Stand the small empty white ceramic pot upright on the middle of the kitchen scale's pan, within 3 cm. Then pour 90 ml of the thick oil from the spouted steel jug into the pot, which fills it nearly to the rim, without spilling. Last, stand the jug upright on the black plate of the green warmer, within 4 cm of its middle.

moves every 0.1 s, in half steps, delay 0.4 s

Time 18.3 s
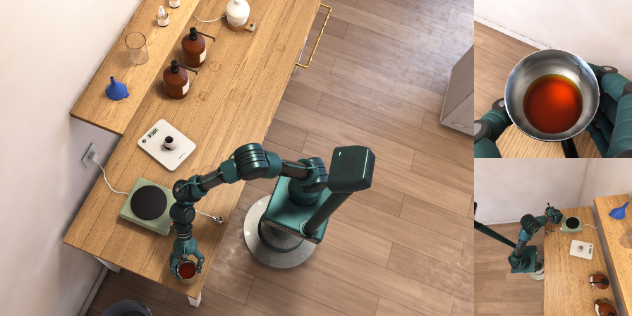C566 R476933316508567426401500489066t500456644i535532646m512540647r488541647l465538647

R500466500
R500452500
R500440502
R500442502
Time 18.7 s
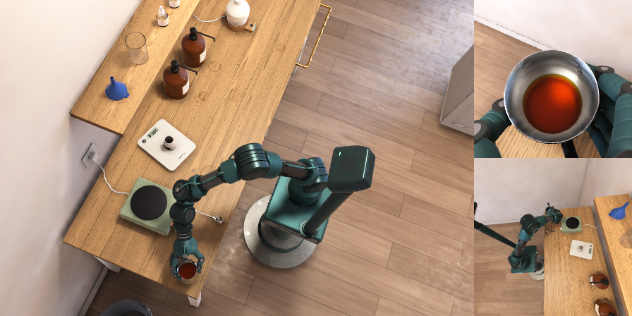C566 R476932316508567427401500489066t500456644i535531646m512539647r488541647l465536647

R500456500
R500476500
R500490500
hold
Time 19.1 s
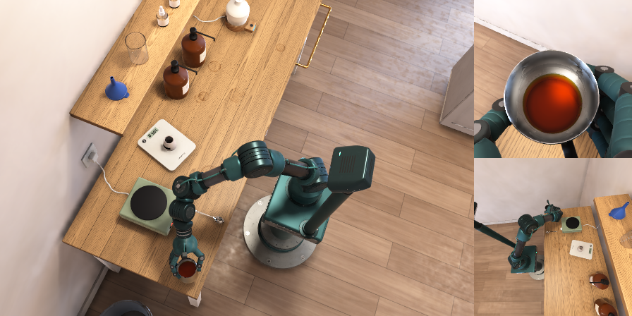C566 R476922316508567426401500489066t500456644i535531646m512539647r488541647l465536647

hold
R498494506
R499488514500504500500
R498478526502508500500
